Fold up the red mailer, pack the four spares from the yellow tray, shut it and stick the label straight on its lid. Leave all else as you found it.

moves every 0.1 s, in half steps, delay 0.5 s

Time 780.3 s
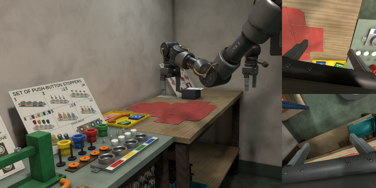C510 R656567628500600500434500425110e708474647 L537559580500600500434500425110e575529517

hold
B500500502
B501500505
B502500511
B502500517
B503500523
L498500498 B504500528
R498500500 L498500498 B505500534
B506500539
B507500544
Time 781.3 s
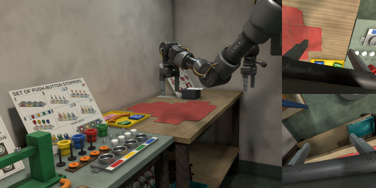C510 R653567629500600500436500423110e705474648 L535559577500600500436500423110e574529516

R498498498 L498500498 B507500548
B508500553
B508500557
B509501562
R498500500 B510501566
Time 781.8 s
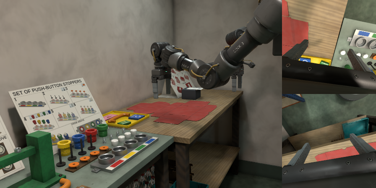C510 R634567628500600500446500416110e685474653 L523559562500600500446500416110e570529506

B511501569
B511501571
L500500498 B511501575
B511501578
B512501580
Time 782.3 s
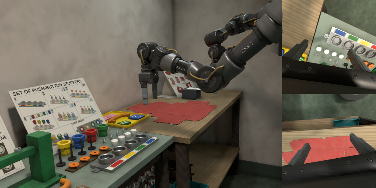C510 R602567620500600500465500406110e649474656 L508559532500600500465500406110e566529489

B512501582
R500500498 L500500498 B512501584
B512501584
B513501585
B513501586
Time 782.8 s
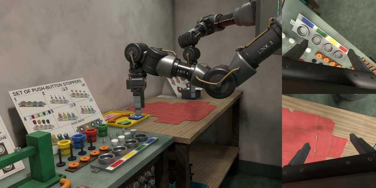C510 R568567603500600500490500401110e599474648 L498559495500600500489500401110e566529465

B513501586
B513501586
B513501586
B512501583
B512501583
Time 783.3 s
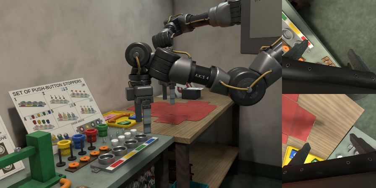C510 R529567567500600500524500403110e548474623 L502559441500600500524500403110e574529439

B512501580
B512501579
B511501577
B510501573
B510501570
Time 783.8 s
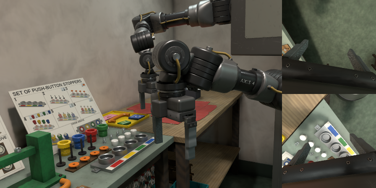C510 R507567523500600500554500416110e507474582 L521559395500600500554500416110e590529416

B510501566
L500500502 B510501563
B509501559
B508501555
B507501551
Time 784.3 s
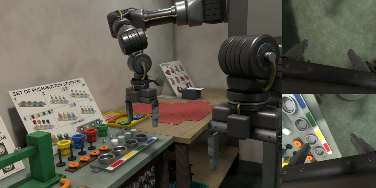C510 R500567479500600500576500435110e482474535 L550559360500600500576500435110e611529400

B507501546
L500498502 B506501541
R500500502 B505501535
B504501530
B504501525
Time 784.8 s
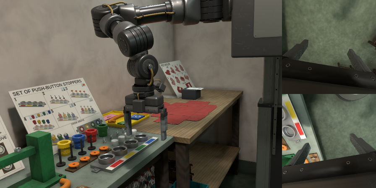C510 R503567445500600500589500454110e473474494 L579559341500600500589500454110e629529393

B503501520
L498500500 B502501514
R498500502 B501501509
hold
B494501498
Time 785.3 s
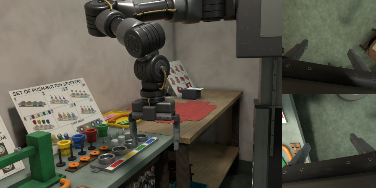C510 R509567425500600500594500467110e472474468 L598559332500600500594500467110e642529391

B486501492
B476501490
B467501488
B459501486
B452501482
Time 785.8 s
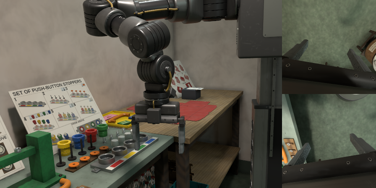C510 R511567420500600500595500470110e473474460 L603559330500600500595500470110e646529390

B445501478
R501498504 L500498502 B439501474
B436501471
L500498504 B432501469
B432501468
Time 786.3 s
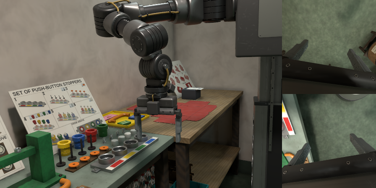C510 R512567440500600500593500464110e477474483 L599559345500600500593500464110e645529403

R500500498 B431502466
B433502466
B435501469
B439501471
B444501471
